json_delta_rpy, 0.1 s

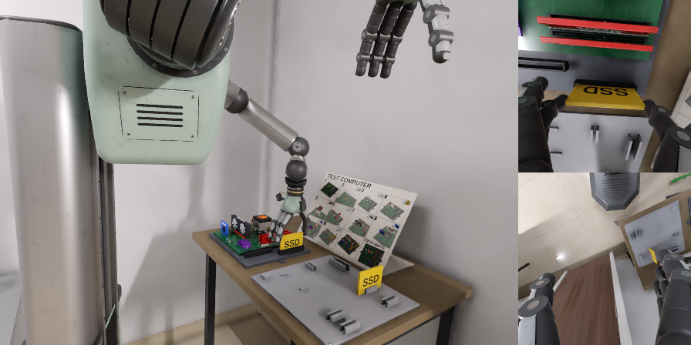R 385 -143 574, 0 0 -100, 0 100 0, 126, tips 0 -75 145, 23 74 147, 0 74 147, -23 74 147. L 440 443 75, 0 0 -100, 94 34 0, 95, tips 0 58 145, 23 -78 145, 0 -54 147, -23 -78 145. Base. Camera 91 -561 482, 21 96 -18, 98 -20 5

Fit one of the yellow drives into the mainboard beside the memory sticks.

{"left": {"grip": 0.76, "middle": {"middle_x": 0.0, "middle_y": -1.2, "middle_z": -1.0}}}
